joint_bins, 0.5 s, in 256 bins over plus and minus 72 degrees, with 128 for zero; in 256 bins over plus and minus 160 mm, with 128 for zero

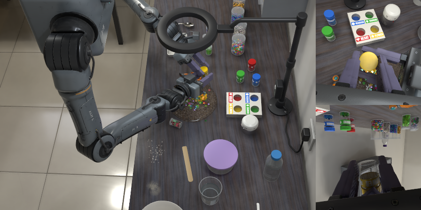R joints 1 18 -56 88 2 3 2, 393 103 122, 59 78 -23, -81 56 -17, 37. L joints -13 35 -41 122 9 -48 -158, 381 104 158, 65 -29 -71, -41 -91 0, 31. Torso joints 527. Base. Camera 421 -1015 1498, -12 57 -81, 99 10 -8

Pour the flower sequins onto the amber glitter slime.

125 132 129 132 128 129 128 161 130 128 130 126 123 128 132 2 128 128 128 128
